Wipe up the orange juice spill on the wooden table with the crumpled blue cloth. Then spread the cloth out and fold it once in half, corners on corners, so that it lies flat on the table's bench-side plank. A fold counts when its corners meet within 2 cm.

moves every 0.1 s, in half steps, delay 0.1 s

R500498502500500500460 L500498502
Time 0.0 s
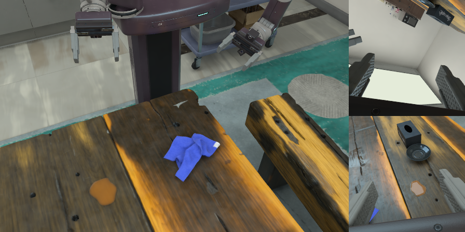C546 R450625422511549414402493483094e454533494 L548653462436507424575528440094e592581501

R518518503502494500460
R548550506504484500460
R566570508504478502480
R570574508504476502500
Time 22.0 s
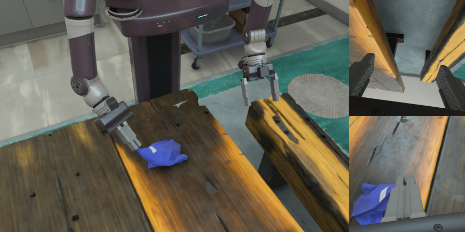C546 R475679389559564452437500423003e446578444 L579691449518579442595501532094e568576488

L512530558533418525500
L480524553527420533500
L449522544521420541500
L425518528518422549500
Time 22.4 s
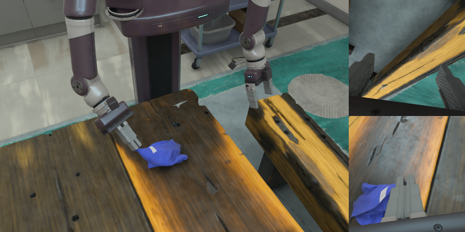C546 R475679389559564452437500423003e446578444 L579697460524594475560505580094e563574484

L404512509512424556500
L388504491504430558500
L373498482502434562500e477514525
L367492474498440562500
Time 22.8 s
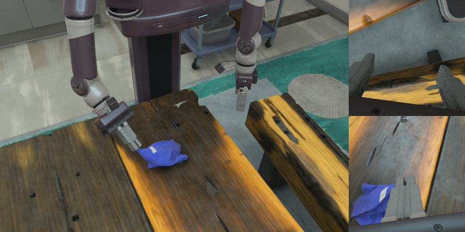C546 R475679389559564452437500423003e446578444 L558700460495599489506512599094e558575486

L371484458492444562500
L386476452490448558500
L404468443488452554500
L422464438484456549500
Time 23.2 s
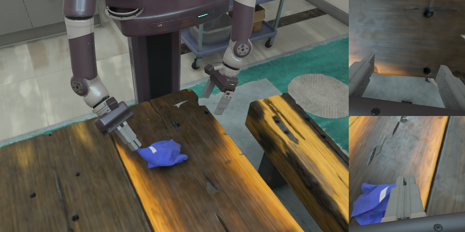C546 R475679389559564452437500423003e446578444 L532696451462589476461508592094e552579490

L442462440481460543500
L458462443483464537500
L470464449483468531500
L481468459485474524500
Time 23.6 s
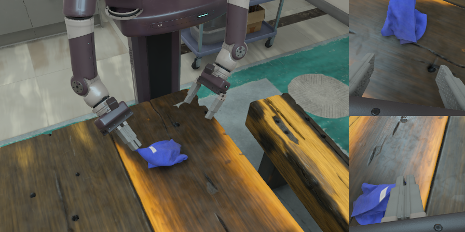C546 R475679389559564452437500423003e446578444 L520689438449573454435503576094e549583493

L489472468487480518500
L495480478490484512500
L498486486494490508500
hold
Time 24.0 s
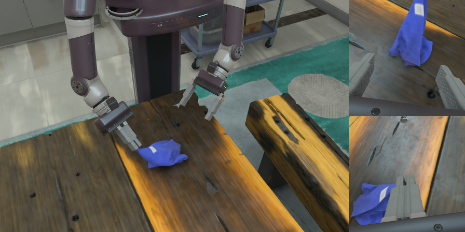C546 R475679389559564452437500423003e446578444 L517684432449563441425500566094e547585494

hold
hold
hold
hold
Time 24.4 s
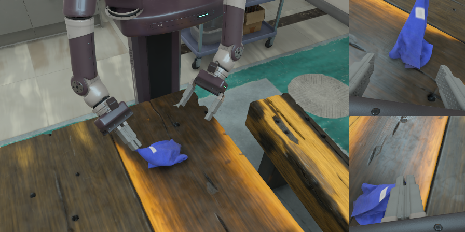C546 R475679389559564452437500423003e446578444 L517684431449562440424500565094e547585494

L502498504
L502496504
hold
hold
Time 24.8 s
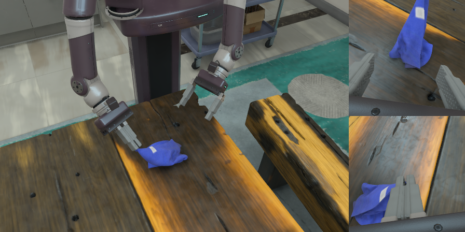C546 R475679389559564452437500423003e446578444 L517684431449562440424500565094e547585495

hold
hold
hold
hold
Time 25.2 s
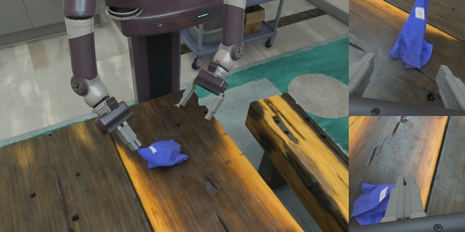C546 R475679389559564452437500423003e446578444 L517684431449562440424500565094e547585494

hold
hold
hold
hold
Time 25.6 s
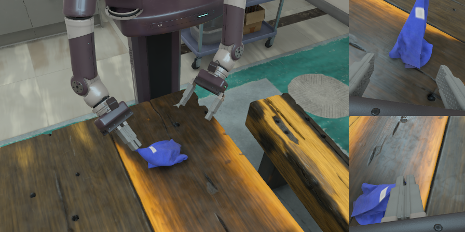C546 R475679389559564452437500423003e446578444 L517684431449562440424500565094e547585494

hold
hold
hold
hold
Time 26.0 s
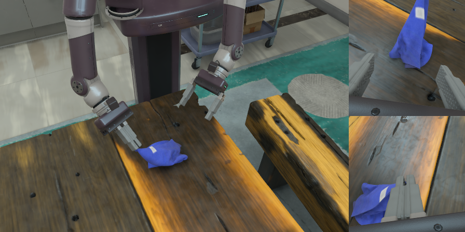C546 R475679389559564452437500423003e446578444 L517684431449562440424500565094e547585494

hold
hold
hold
hold
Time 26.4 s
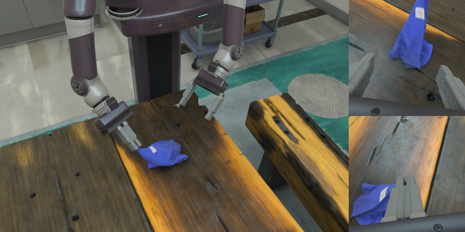C546 R475679389559564452437500423003e446578444 L517684431449562440424500565094e547585494

hold
hold
hold
hold
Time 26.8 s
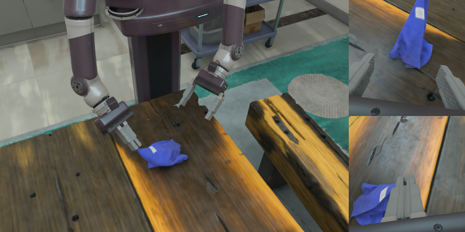C546 R475679389559564452437500423003e446578444 L517684431449562440424500565094e547585494

hold
hold
hold
hold
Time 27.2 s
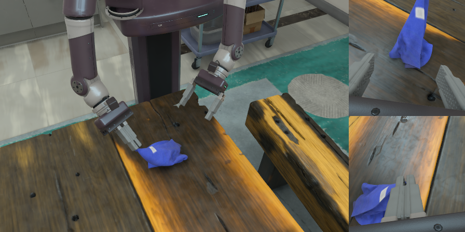C546 R475679389559564452437500423003e446578444 L517684431449562440424500565094e547585494

hold
hold
hold
hold
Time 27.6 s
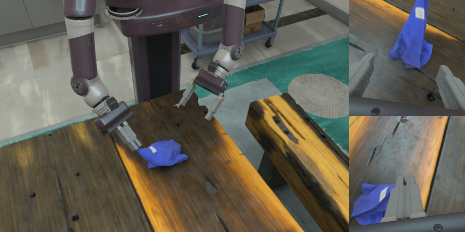C546 R475679389559564452437500423003e446578444 L517684431449562440424500565094e547585494

hold
hold
hold
hold
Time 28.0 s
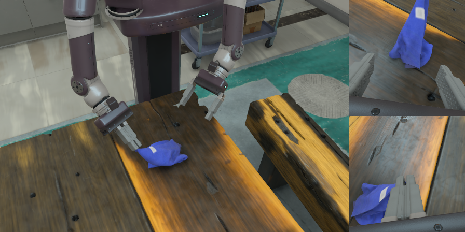C546 R475679389559564452437500423003e446578444 L517684431449562440424500565094e547585494

hold
hold
hold
L468522499500496500460
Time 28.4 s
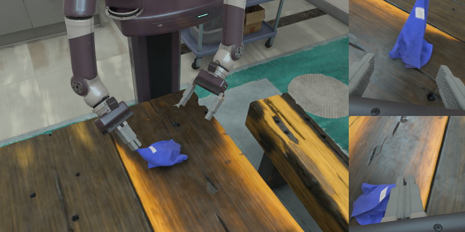C546 R475679389559564452437500423003e446578444 L517684431449562440424500565094e547585494

L434544496502494500460
L420556494502494498460
L426556492502492498468
L450560492502492498500
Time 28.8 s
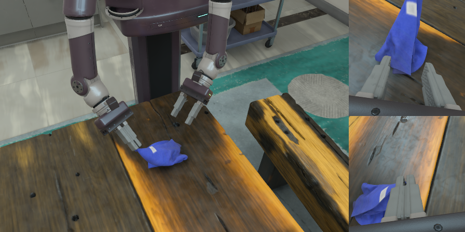C546 R475679389559564452437500423003e446578444 L504693429452563439422500562033e539592493

L474558491
L490538494500498500500
L498514500500498500500
hold
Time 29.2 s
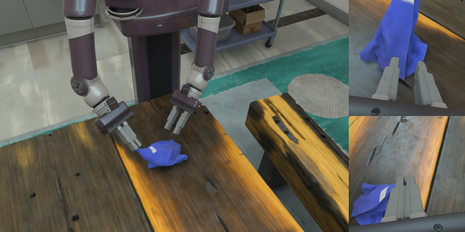C546 R475679389559564452437500423003e446578444 L499703427454564439420500560025e533603491

hold
hold
L500508500500500500496
L500518498
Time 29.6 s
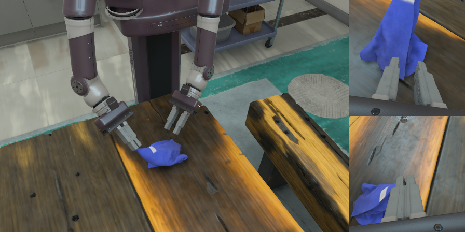C546 R475679389559564452437500423003e446578444 L499704427454564438420500559024e532603491

L498522498
L498520498
L498520496
L500522498
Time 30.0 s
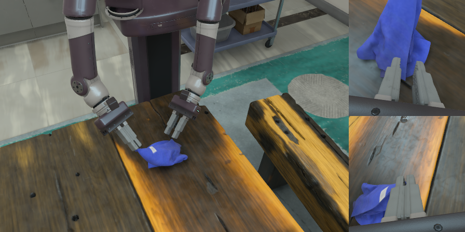C546 R475679389559564452437500423003e446578444 L498708426454564438420500559021e532607490

L500520498
L500518498
L500512498
hold
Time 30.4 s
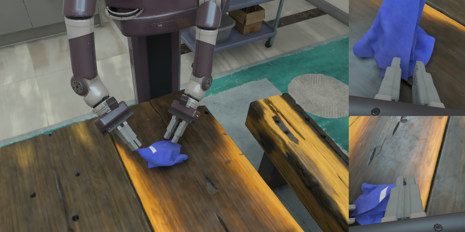C546 R475679389559564452437500423003e446578444 L498713425454564439420500559021e532612489

hold
L500498504500500500478
hold
hold
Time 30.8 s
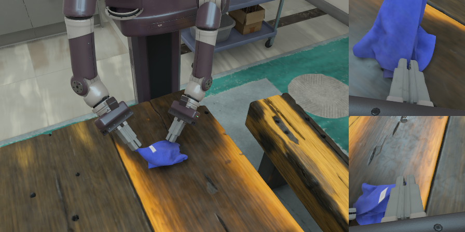C546 R475679389559564452437500423003e446578444 L498713425454564438420500559002e532613489

hold
L502494502
L502470502
L500448502
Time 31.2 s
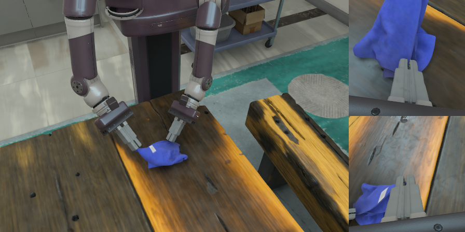C546 R475679389559564452437500423003e446578444 L498713425454564439420500559002e532613489

L500458502
L500482502
hold
hold
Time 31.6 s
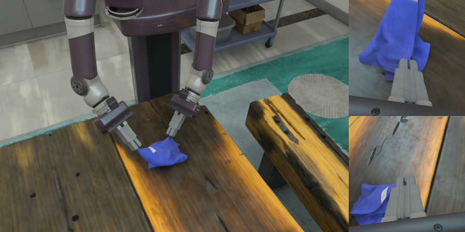C546 R475679389559564452437500423003e446578444 L498706426454564439420500559001e532606490

hold
hold
hold
hold
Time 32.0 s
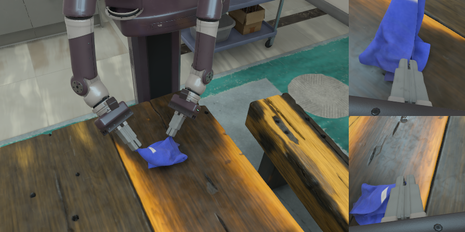C546 R475679389559564452437500423003e446578444 L498706425454564439420500559001e532606490

hold
hold
hold
hold
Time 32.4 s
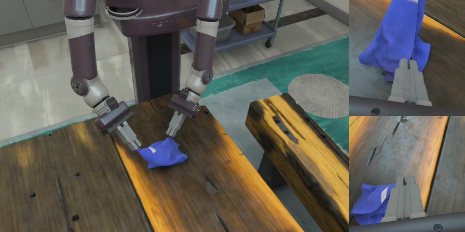C546 R475679389559564452437500423003e446578444 L498706425454564439420500559001e532606490

hold
hold
hold
hold
